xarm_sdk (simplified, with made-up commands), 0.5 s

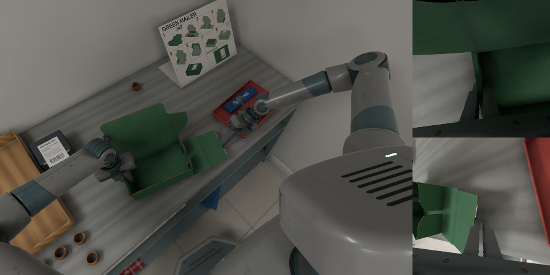R 505 -243 39, 9 57 -82, -12 -81 -58, 8. L 559 154 31, -2 -14 -99, -16 -98 14, 9. Base. Camera 127 155 961, 41 -34 -85, -54 -84 7
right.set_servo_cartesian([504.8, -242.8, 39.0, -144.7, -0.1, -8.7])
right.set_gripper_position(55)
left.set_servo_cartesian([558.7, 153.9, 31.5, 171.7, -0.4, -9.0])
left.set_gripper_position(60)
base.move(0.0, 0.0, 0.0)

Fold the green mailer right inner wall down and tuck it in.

right.set_servo_cartesian([510.6, -207.3, 90.4, -140.1, -0.5, -8.8])
right.set_gripper_position(62)
left.set_servo_cartesian([557.3, 148.2, 30.7, 180.0, -0.1, -8.9])
left.set_gripper_position(3)
